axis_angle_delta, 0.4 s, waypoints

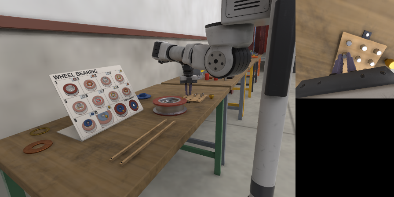R 575 -519 34, 2 -1 -100, -86 -50 -1, 13. Base. Camera 127 597 324, 56 -79 -25, -82 -56 -7

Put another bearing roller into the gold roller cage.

position: 0.0 0.1 2.8; gripper: 1.0
base: 0.0 -0.1 0.0
